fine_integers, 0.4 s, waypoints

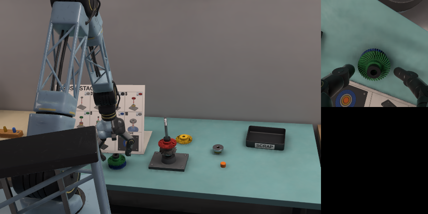R 570 -173 56, 1 0 -100, -2 100 0, 79, tips 0 -53 176, 30 122 159, 0 50 178, -30 120 161. Camera -808 -191 975, 88 -12 -47, -18 -98 -8
56970,-17328,5596,-355,31342,-52,7948,0,-5251,17580,3035,12234,15915,0,5027,17786,-3034,12044,16072

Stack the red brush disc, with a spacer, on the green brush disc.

56134,-20638,16952,-346,29945,-52,8312,0,-5450,17580,3034,12515,15635,0,5222,17786,-3034,12260,15847
